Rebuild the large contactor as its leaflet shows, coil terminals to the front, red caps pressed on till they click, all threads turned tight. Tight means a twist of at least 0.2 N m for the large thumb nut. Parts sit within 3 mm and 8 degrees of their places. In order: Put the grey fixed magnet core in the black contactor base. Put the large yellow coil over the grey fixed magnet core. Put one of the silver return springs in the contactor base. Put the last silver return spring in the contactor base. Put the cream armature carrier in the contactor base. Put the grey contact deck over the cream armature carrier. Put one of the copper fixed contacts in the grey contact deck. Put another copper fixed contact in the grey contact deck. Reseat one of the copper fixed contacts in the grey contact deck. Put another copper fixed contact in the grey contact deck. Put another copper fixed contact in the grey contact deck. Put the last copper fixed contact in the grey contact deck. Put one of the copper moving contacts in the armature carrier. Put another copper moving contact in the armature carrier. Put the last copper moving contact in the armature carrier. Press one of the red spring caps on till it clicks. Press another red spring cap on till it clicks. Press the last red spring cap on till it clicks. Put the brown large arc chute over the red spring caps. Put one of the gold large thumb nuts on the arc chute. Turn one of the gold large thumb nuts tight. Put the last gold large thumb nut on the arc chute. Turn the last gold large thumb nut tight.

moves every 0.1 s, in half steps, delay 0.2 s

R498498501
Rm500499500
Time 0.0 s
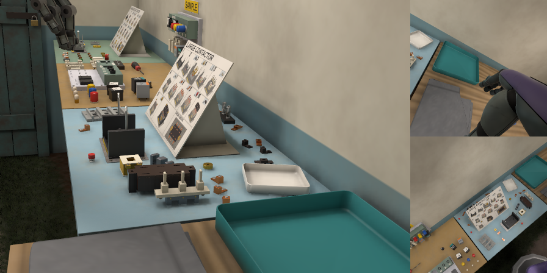C519 R446523401500600500600500491093t515490622i521603619m504605623r487605619l472601598e403484416

Ri498500500m500485501r500493502l500498501
Ri496500500m500461494r500464501l501481507
Ri495500500m501442477r501442485l504457503
Rm502449466r503439464l509440482
Rm502470471r504462462l509452467
Rr503484472l507474470
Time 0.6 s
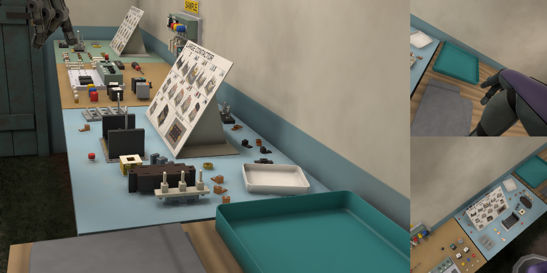C519 R446523401500600500600500491071t515490622i517603619m505547604r488548607l475558602e403484416

Rm501497493l503493484
Rr500499494
R503508513500498500500t500504500i499497501l501500498
R510522533500494500500t500508500i499494502
R518540559500488500500t500510500i499491503
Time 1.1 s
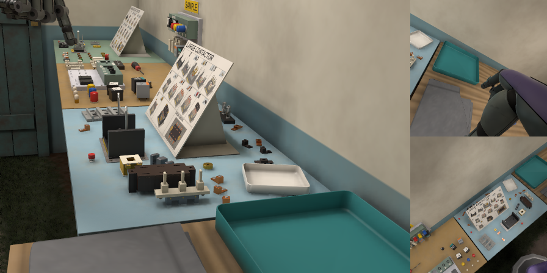C519 R446523401500600500600500491065t515490622i516603619m506536587r491532579l481533572e403484416

R526554582500484500500t500511500i500490503
R531566598500480500500t500511500i500490502
R533572604500478500500t500511500i500489502
R532572607500478500500t500510500i500489501
R535574610502478499500t500507500i500490501
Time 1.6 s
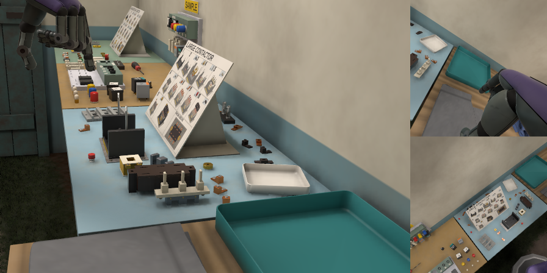C519 R453538421499600500600501505040t515507622i515588622m507536587r491532579l481533571e408497431

R535572610502478499500t500506500i500490500
R534574608502478499500t500504500i500491500
R534574608500478500500t500505500
R534574608500478500500t500506500
R534574608502478499500t500497500i500497500
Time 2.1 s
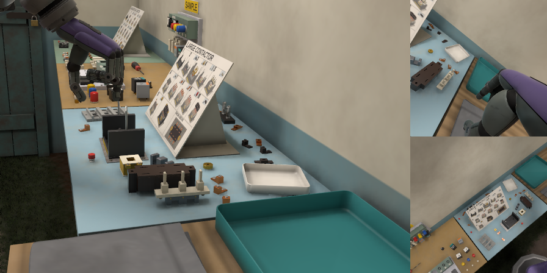C519 R461557448500600500597500524023t515517622i515573623m507536587r491532579l481533571e415514451

R534574608502478499500t501507498i501488498m500499498r500499497l501499498
R535572607502478499500t500500499i499500500m499500500r500499499l501500500
R534574608502478499500t500504500i500503500m500500501
R535574607502478499500t500504500i500499500m500500501l501500500
R534574608500478500500t500503501i500502500l500500501
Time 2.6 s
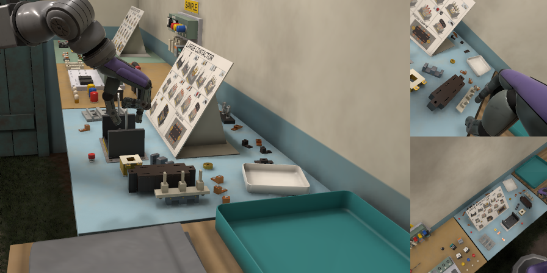C519 R470575475500600500591500542017t515521621i515569623m506536586r491531578l482532570e424530470

R535572607500478500500
R534572605502480499500
R532570602502480499500i500502500
R532568599502480499500
R528560585502482499500
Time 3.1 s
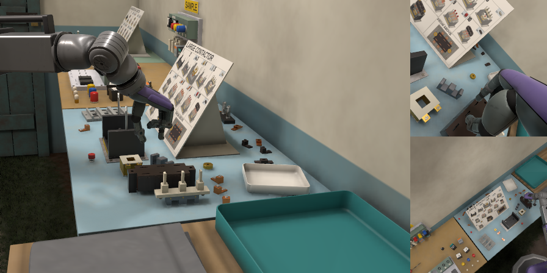C519 R479594502499600500582501558015t515524622i515571623m506536587r491531578l481532571e434545488

R521550562502486499500
R510532535
hold
hold
R499498498
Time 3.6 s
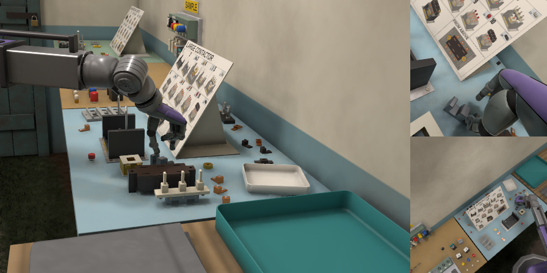C519 R483605516500600500576500566015t515524622i515571623m506536587r491531578l481532571e440554498

hold
R499498498
hold
R498496497
R498496497
R498496497
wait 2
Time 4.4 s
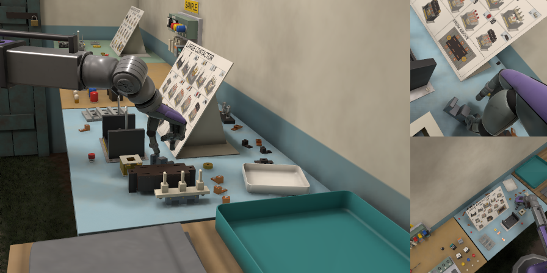C519 R483605515500600500576500565015t515524622i515571623m506536587r491531578l481532571e440554498

R497500500
R493510501500498500500
R491520502
R491526502
R493526501
R494526499
R497524500t500503500
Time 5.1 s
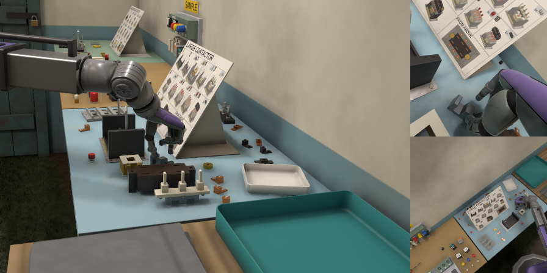C519 R482609516500600500575500566015t515524622i515571623m506536587r491531578l481532571e439558498

Rt500506500i500497500
hold
R499498498t500505500i500497500
Rt499505500i500496500
Rt499500500i500496500
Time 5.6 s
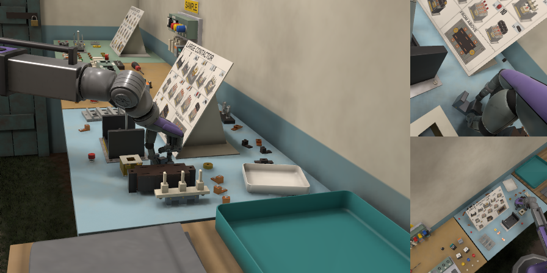C519 R482613516500600500575500566009t516529622i515569623m506536587r491531578l481532571e439561498

Ri500496499
Rt500499499i501496499
Rt501507498i501496499l501500500
Rt501515495i501488498m500499497r500499497l502500497
Rt502522492i503481495m500498496r500499496l502499496
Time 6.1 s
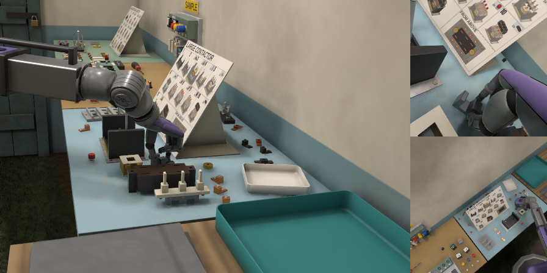C519 R482613516500600500575500566006t515529622i516564622m506536587r491531578l481532571e439561498

Rt502522492i503479494m500498496r500499496
Rt502520492m500498496r500499496l502499496
Rm500498496r500499496l502500496
Rt502521492m500499496r500499496l501500496
Rm500499496r500499496l501499496
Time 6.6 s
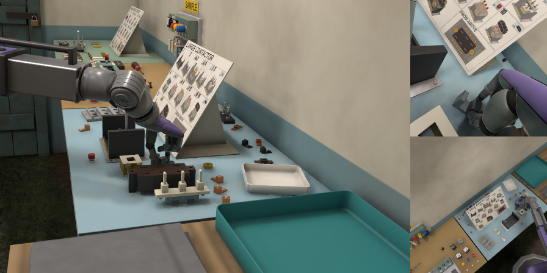C519 R482613516500600500575500566001t515532622i516563622m506533581r491529573l483531564e439561498

Rm500499496r500499496l501499496
Rm500499496r500499496
R497492500m500499496r500499496
R497480500m500500496r500500496l500501499
R499464498
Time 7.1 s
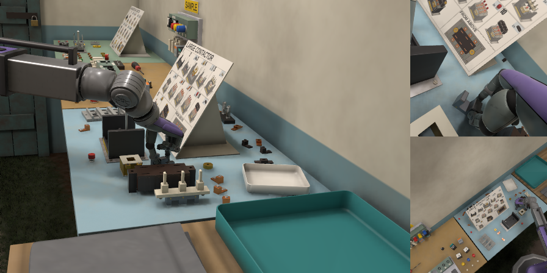C519 R482613516500600500575500566000t515532622i516563622m507532575r492528568l484530559e439561498

R499448498
R497438500m500500497r500500497l500501499
R497440500
R497454500
R499476498
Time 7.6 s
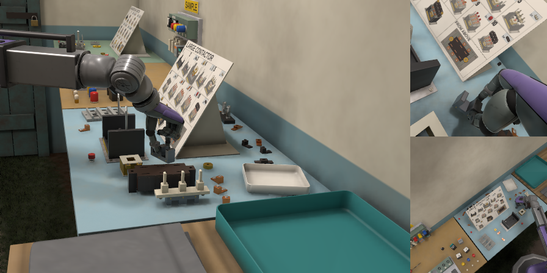C519 R482602516500600500575500566001t515532622i516563622m507532571r492528565l483531556e439551498

Rt503520492r500501498
hold
hold
hold
hold
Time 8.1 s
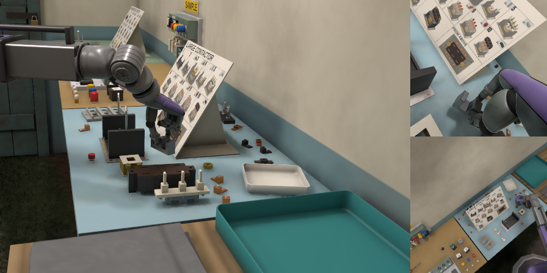C519 R482599516500600500575500566001t515532622i516563622m507532570r492529564l483531556e439549498

R497498500
hold
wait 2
B496498500
B484494500
B470489500
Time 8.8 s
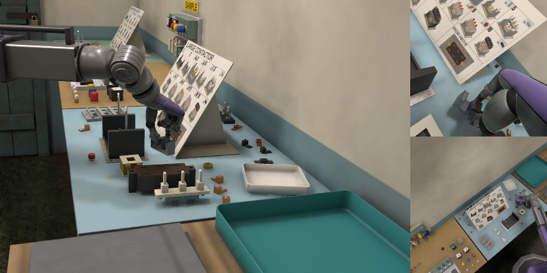C519 R482600516500600500575500566001t515532622i516563622m507532570r492529564l483531556e438550498

B462486501
B462486501
B471490500
B485495500
hold
